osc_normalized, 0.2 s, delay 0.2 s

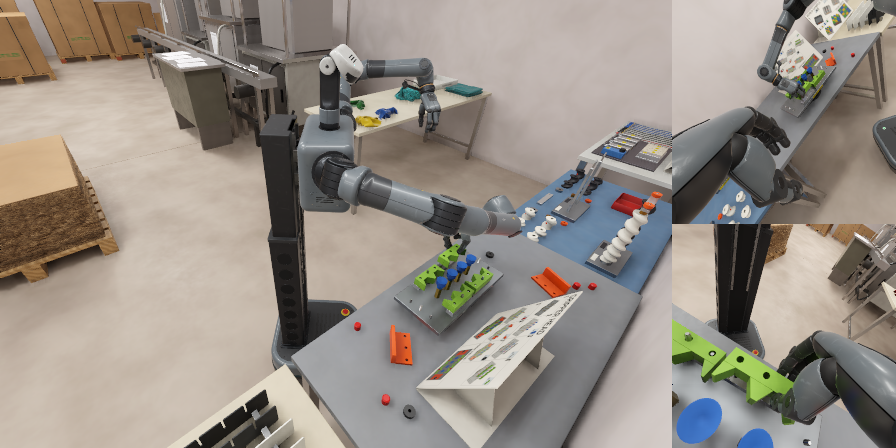R 521 -104 132, -3 -21 -98, -68 72 -14, 18, tips 17 29 123, 25 64 124, 6 64 124, -14 43 56. L 451 378 410, 0 0 -100, -34 94 0, 47, tips 17 -15 124, 26 -78 124, 6 -78 125, -13 -40 66. Base. Camera 97 -982 898, -1 79 -61, 100 3 2

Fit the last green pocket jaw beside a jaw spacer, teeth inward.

[-0.002, -0.001, -0.085, 0.000, 0.000, 0.000, 0.92, 0.000, 0.000, 0.000, 0.000, 0.000, 0.000, 0.000, 0.000, 0.000, 0.000, 0.000, 0.000, 0.000, 0.000, 0.000, 0.000, 0.000, 0.000, 0.03, 0.000, 0.000, 0.000, 0.000, 0.000, 0.000, 0.000, 0.000, 0.000, 0.000, 0.000, 0.000, 0.000, 0.000, 0.000]
